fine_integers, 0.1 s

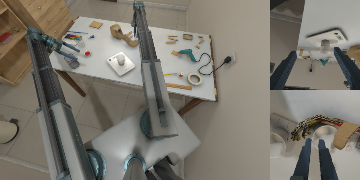R 770 -515 110, 6 4 -100, 86 50 7, 15. L 733 4 190, -41 -63 -66, 89 -43 -14, 80. Camera 16 -34 790, 39 -24 -89, -53 -85 0
76986,-51531,11013,15552,26925,927,1481,73320,376,18970,21659,14492,-10767,8000

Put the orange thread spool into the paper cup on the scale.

76985,-51530,11827,15548,26922,933,1481,73319,360,19741,21678,14502,-10737,8000
